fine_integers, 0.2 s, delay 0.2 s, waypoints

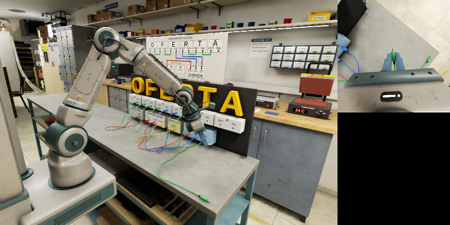R 488 -330 1006, 29 -33 -90, -74 -67 1, 11. Base. Camera -177 -680 1363, 73 61 -29, 65 -76 2
48772,-32990,100590,26395,-11726,6059,1146,0,0,0

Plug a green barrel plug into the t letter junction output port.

53163,-28814,101982,28419,-7887,6583,45,26,1,-8
